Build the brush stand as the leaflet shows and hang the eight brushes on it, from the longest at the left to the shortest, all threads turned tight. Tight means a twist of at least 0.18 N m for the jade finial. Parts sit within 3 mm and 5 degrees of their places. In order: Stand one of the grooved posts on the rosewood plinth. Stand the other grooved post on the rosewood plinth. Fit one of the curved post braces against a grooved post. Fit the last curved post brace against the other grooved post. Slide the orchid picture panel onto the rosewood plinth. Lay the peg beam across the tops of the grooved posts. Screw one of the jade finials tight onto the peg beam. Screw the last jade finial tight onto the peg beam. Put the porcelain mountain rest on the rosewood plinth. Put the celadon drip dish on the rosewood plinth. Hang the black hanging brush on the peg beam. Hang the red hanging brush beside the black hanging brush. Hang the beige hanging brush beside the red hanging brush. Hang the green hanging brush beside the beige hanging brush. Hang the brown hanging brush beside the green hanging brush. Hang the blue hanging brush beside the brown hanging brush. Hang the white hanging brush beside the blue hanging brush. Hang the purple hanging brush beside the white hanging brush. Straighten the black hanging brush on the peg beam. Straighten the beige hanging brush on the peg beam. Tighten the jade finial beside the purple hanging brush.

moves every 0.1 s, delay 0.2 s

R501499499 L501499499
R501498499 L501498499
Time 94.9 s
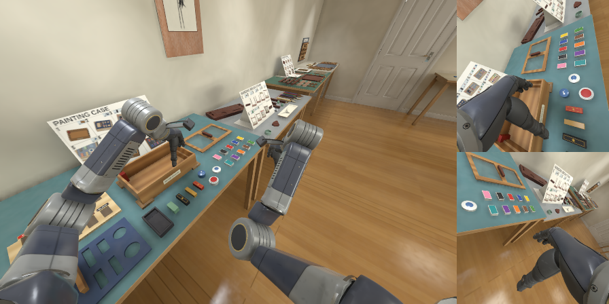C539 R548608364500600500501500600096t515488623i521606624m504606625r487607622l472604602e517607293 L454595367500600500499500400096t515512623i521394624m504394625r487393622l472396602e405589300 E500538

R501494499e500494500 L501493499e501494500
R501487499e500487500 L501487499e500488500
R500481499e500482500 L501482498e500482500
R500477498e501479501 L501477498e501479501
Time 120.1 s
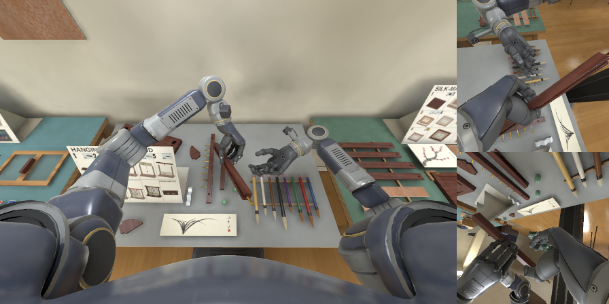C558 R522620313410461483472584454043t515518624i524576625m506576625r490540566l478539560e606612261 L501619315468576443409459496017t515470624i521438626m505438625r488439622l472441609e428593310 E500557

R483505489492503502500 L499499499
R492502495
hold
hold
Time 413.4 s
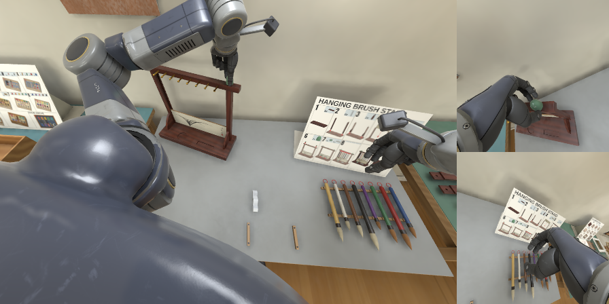C558 R591588295499600500556501583028t515525625i524568626m506568626r490540566l478539560e626563218 L504580375501600500516500401027t515474624i524432626m506432626r490460565l479461559e432550340 E534557

Lt500498499i500502499m500502499
Lt501492498i499504499m500503498r500500499l500500499
Lt501485496i499506498m499505497r500500497l501500497
Lt502483495i499507498m499507497
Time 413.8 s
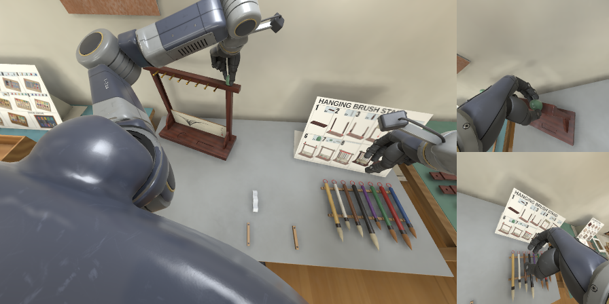C558 R591588295499600500556501583028t515525625i524568626m506568626r490540566l478539560e626563218 L504580374500600501528501404020t515472625i524437626m507436626r490460566l479461559e436549341 E534557

L500499499500501499500i499508497m500508497r500500497l501499497
L499499499500518499500i498509497r500500497e485503493
L499500498500540500500r500500497l500500498e467509484
L499500498500551500500t501484495r500500497l500500498
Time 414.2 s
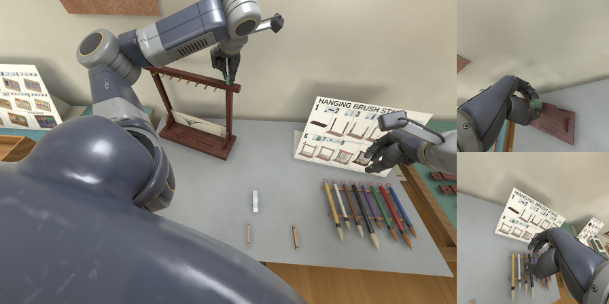C558 R591588295499600499556501583028t515525625i524568626m506568626r490540566l478539560e626563218 L504580374500600500527500404018t515470624i524437625m506437625r490460563l479461556e435549341 E534557

L499500498500554500500e469530483
L499500499500553500500r500499497l500499498
L500499500500552499500
L500499500500552499500
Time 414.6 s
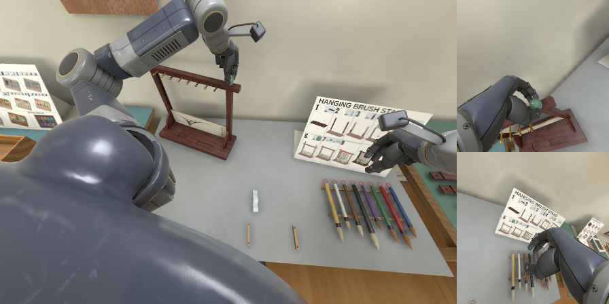C558 R591587295499600500556501583028t515525625i524568626m506568626r490540566l478539560e626563218 L504580374500600500460500408018t516470624i524437625m506437625r491460559l479460554e422557334 E534557

L500500499501553499500t500484495r499499499l500499499e510518506
L500500499501554500500
L500499499501554500500t500486496i499508498m500506498
L500499499500538499500t500494498i500503499m500503499
